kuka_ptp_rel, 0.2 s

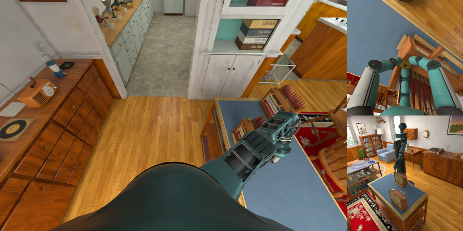R joints 56 62 26 -36 -106 -61, 333 -493 1065, 0 -6 -100, 100 3 0, 19, tips 0 -18 152, 16 9 153, -15 9 153. Torso joints 840. Base. Camera 103 0 1726, 59 1 -81, 1 -100 0

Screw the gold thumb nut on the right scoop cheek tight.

PTP_REL {A1 -0.52, A2 -5.16, A3 10.99, A4 -3.33, A5 0.35, A6 -10.90}
GRIP(4.5)
SET_thumb({thumb_x 0.0, thumb_y -4.7, thumb_z 1.6})
SET_index({index_x 6.8, index_y 3.7, index_z 2.8})
SET_middle({middle_x -6.2, middle_y 4.1, middle_z 3.1})
